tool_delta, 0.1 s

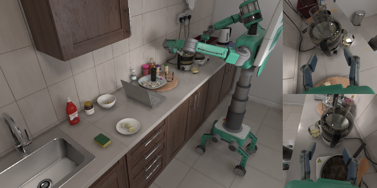R 597 751 2101, -61 64 -47, -58 5 81, 76. L 332 749 1894, 57 64 52, 68 -2 -73, 75. Base. Camera 1875, -2 54 84, 100 4 0

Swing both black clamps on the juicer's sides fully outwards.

R501528529499491493499 L488469518494490508499 B500500500
